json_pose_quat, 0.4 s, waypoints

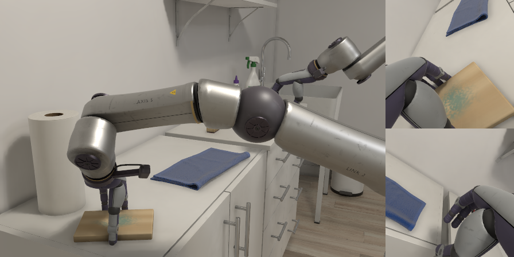R 547 -54 174, 24 3 -97, 96 16 24, 40, tips 17 23 137, 25 79 138, 6 80 138, -14 80 134. L 535 575 14, 2 -1 -100, -78 63 -2, 106, tips 17 12 135, 28 -114 138, 5 -111 138, -17 -111 134. Camera -118 957 422, 71 -66 -26, -68 -73 0
{"right": {"position": [0.547, -0.054, 0.174], "rotation": [0.081, 0.642, 0.757, 0.091], "gripper": 0.040, "thumb": [0.017, 0.023, 0.137], "index": [0.025, 0.079, 0.138], "middle": [0.006, 0.080, 0.138], "ring": [-0.014, 0.080, 0.134]}, "left": {"position": [0.535, 0.575, 0.014], "rotation": [0.009, -0.430, 0.903, -0.009], "gripper": 0.106, "thumb": [0.017, 0.012, 0.135], "index": [0.028, -0.114, 0.138], "middle": [0.005, -0.111, 0.138], "ring": [-0.017, -0.111, 0.134]}}

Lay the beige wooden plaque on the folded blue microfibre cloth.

{"right": {"index": [0.025, 0.080, 0.138], "middle": [0.005, 0.080, 0.138], "ring": [-0.014, 0.080, 0.133]}, "left": {"position": [0.537, 0.569, 0.033], "rotation": [0.008, -0.430, 0.903, -0.009], "gripper": 0.093, "thumb": [0.017, -0.020, 0.140], "index": [0.027, -0.095, 0.141], "middle": [0.005, -0.098, 0.138], "ring": [-0.017, -0.106, 0.134]}}
